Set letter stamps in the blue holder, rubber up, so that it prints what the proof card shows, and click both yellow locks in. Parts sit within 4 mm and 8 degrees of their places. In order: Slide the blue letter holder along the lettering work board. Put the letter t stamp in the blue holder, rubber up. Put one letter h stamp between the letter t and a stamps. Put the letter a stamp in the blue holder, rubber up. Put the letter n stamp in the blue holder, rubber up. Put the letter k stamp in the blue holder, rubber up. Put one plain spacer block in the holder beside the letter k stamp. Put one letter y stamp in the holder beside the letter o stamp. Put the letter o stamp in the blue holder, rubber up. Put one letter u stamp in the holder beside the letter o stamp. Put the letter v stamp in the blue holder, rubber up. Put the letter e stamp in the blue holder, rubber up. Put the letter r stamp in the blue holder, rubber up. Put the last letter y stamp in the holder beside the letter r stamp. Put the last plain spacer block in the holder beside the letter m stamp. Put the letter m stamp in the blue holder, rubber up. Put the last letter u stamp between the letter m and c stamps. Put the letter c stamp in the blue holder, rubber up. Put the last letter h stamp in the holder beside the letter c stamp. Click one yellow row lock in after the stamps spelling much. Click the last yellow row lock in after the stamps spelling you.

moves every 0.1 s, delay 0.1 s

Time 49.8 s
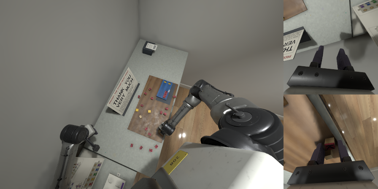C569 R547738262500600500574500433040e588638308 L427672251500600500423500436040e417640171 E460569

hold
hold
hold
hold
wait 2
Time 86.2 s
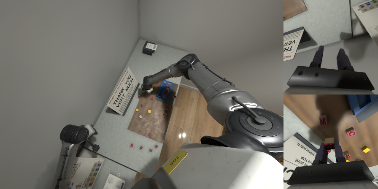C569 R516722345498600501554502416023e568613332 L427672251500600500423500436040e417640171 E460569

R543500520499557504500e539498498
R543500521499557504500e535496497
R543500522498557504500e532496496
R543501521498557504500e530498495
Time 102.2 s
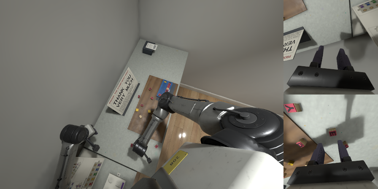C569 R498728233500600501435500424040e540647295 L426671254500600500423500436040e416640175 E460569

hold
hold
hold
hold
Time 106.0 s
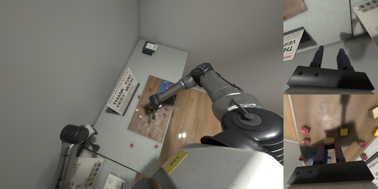C569 R532722310510599496401510502023e586621325 L427672251500600500423500436040e417640171 E460569

R525500558501518497500e511485507
R524500558501517497500e509488505
R523502556502517497500e505493503
R522506552502516497500e499498502
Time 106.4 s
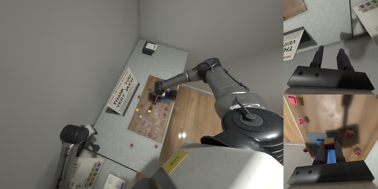C569 R542723335513599494405514528023e590616327 L427672251500600500423500436040e417641171 E460569

R517511541502513498500
R511515527501508499500
R505512511500504499500
hold
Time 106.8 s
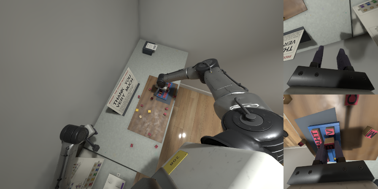C569 R547727350514599493410516541023e586618329 L426671254500600500423500436040e416640175 E460569

hold
hold
R500505500502499500500
R499509500
R499511498502500499500
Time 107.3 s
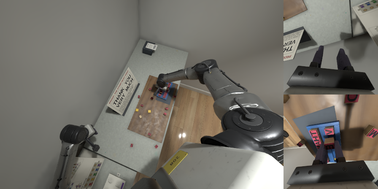C569 R547729351515599495410516541023e585619329 L426671254500600500423500436040e416640175 E460569

R500510499501500499500
R500509499
R500506500
R499503500
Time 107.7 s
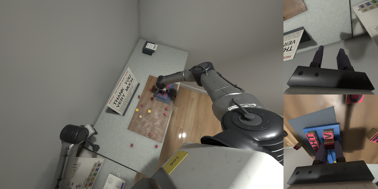C569 R547732350516599496410516541023e583622328 L426671254500600500423500436040e416640175 E460569

R498502501500500501500
R498503500502500504500
R500504499503500507500
R500505498504500510500
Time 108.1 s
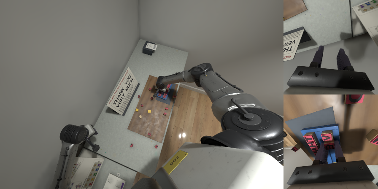C569 R547733350512599498410512541023e584622327 L426671254500600500423500436040e416640175 E460569

R500505497504500510500
R500503498503500506500
R500501499
hold
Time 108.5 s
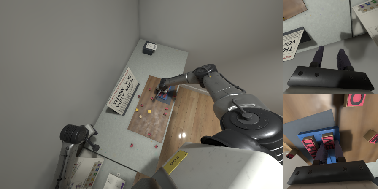C569 R547735349501600502409500541023e588622326 L426671254500600500423500436040e416640175 E460569

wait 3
R501501500
hold
hold
R501501500500500500517
hold
hold
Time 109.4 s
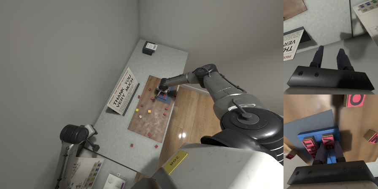C569 R547735349501600502409500541023e588622326 L426671254500600500423500436040e416640175 E460569

hold
hold
hold
R500494500
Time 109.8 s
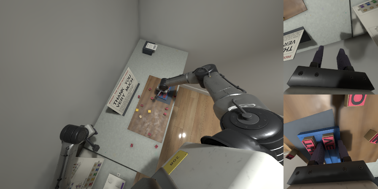C569 R547735349501600502409500541040e588622326 L426671254500600500423500436040e416640175 E460569

R500482500
R506472499500498500500e518477509
R516468496500493500500
R530474492499487500500
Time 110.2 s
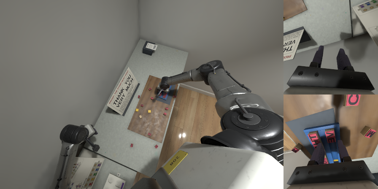C569 R552724345501600502406500535040e596615326 L427672251500600500423500436040e417640171 E460569

R545487489498482500500
R552498487498479500500
R553504487499478500500
R544509490499482501500
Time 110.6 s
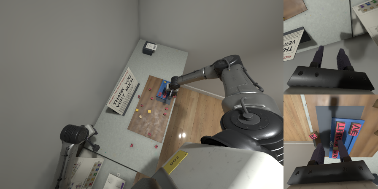C569 R573724340500600501400500506040e609607324 L427672251500600500423500436040e417641171 E460569

R530514493499487501500
R516512496499493500500
R506507498
hold
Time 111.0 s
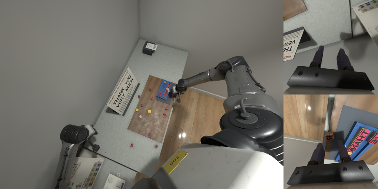C569 R579728339500600500400500497040e611608322 L427672251500600500423500436040e417640171 E460569

R500500500500500500500
hold
R500505500
R499515500e489511501
R499523500
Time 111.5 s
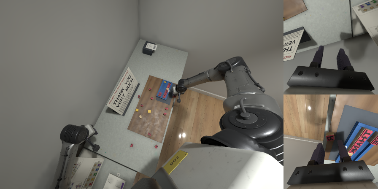C569 R579731339500600500400500497040e609610322 L427672251500600500423500436040e417641171 E460569

R498525500
R500519500
R500509500
hold
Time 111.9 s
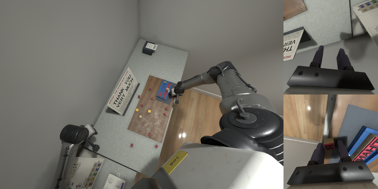C569 R579738339500600499400500497040e604616321 L427671251500600500423500436040e417640171 E460569

hold
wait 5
R499499500500500500460
hold
R500500500
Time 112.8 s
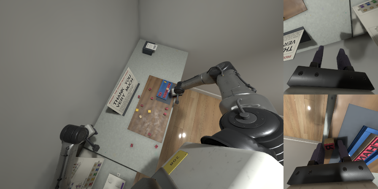C569 R579738339500600500400500497039e605616321 L427672251500600500423500436040e417640171 E460569

hold
hold
hold
hold
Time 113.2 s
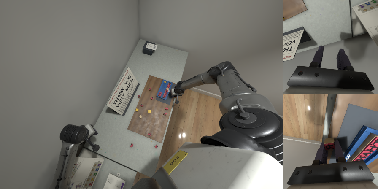C569 R579738339500600500400500497023e605616321 L427672251500600500423500436040e417640171 E460569

hold
R500487500
R499474500
R493464505500504499500
R482464508499508498500
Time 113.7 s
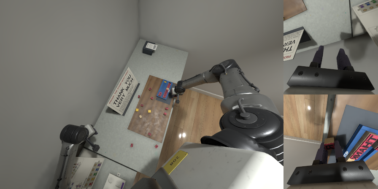C569 R579731339500600500400500497023e610609323 L427672251500600500423500436040e417640171 E460569

R465476515498515495500e488492511
R454491520498521493500e468509513
R448501522498523492500e456519511
R453506521499521492500
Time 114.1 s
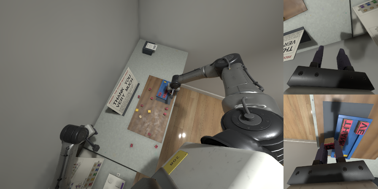C569 R562722349507600497403508521023e599610330 L426671254500600500423500436040e416640175 E460569

R464512516499516494500
R477515509500510496500
R490511504500505498500
hold
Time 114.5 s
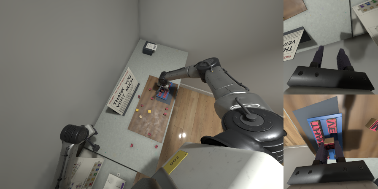C569 R549728351514599493410516541023e586618327 L427672251500600500423500436040e417641171 E460569

hold
hold
R500505499502500500500
R500510499503500499500
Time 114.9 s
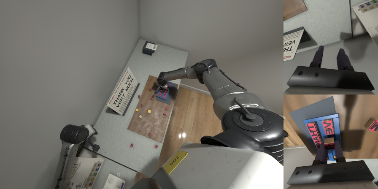C569 R549728352514599493410516541023e585619327 L427672251500600500423500436040e417640171 E460569

R500512499
R500510499
R500507500
R499506500
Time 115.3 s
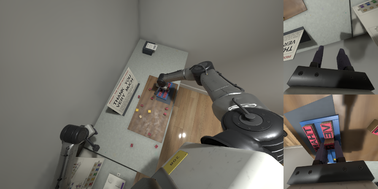C569 R550732351515599495410516541023e583622325 L427672251500600500423500436040e417640171 E460569

R498504500
R498503500
R499503500502500503500
R500504499503500507500
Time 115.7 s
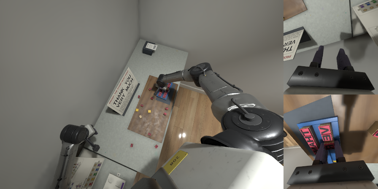C569 R549734351514599496410514541023e582623324 L427672251500600500423500436040e417640171 E460569

R500505498504500510500
R500505498505499510500
R500503498503500506500
R500501499501500502500
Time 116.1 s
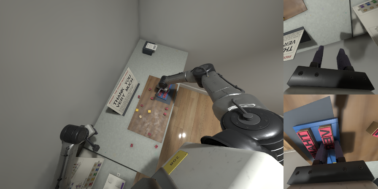C569 R549736351501600502409500542023e587623323 L427672251500600500423500436040e417640171 E460569

hold
hold
R500501499500500500517
hold
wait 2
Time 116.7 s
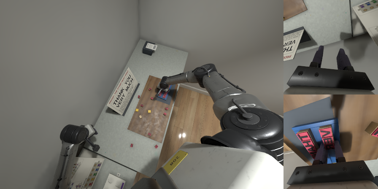C569 R549736350501600502409500541024e588623323 L427672251500600500423500436040e417641171 E460569

hold
hold
R500497501
R500486500e507487507
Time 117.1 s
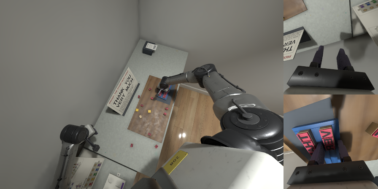C569 R549736350501600502409500541040e588623323 L427672251500600500423500436040e417640171 E460569

R500473498
R498467485500496500500
R495471467499491500500
R492484449499486500500
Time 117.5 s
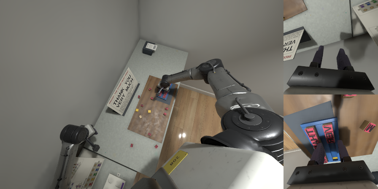C569 R548724344501600502407500536040e596614326 L427672251500600500423500436040e417641171 E460569

R490494440499483500500
R489500435499482500500
R489501436499482500500e497510495
R489501436500482500500
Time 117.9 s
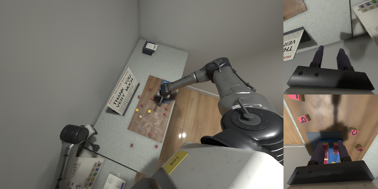C569 R544722318500600501401500511040e598616324 L427672251500600500423500436040e417640171 E460569

R489500437500482500500
R490500436499482499500
R490500437499482500500e486521490
R489500437499482500500e482523489
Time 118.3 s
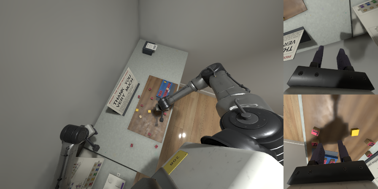C569 R539722291500600501401501485040e594623320 L427672251500600500423500436040e417641171 E460569

R489500437499482500500e480525486
R489500436499482500500e478527483
R490500436499482500500e475528481
R490500437500482500500e472529478
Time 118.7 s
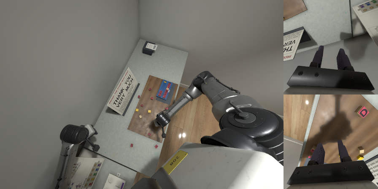C569 R535722264500600500409500459040e585635314 L427672251500600500423500436040e417641171 E460569

R489500437500483500500e470528474
R490504440499483500500e470527471
R491509445499484500500e471525469
R493515459500489500500e477521473
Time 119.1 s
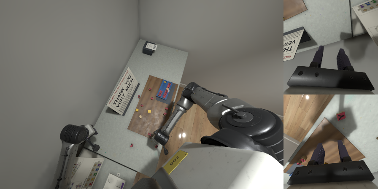C569 R531724241500600500420500440040e572646302 L427672251500600500423500436040e417641171 E460569

R496519474500493500500
R499514489
R500505497
hold
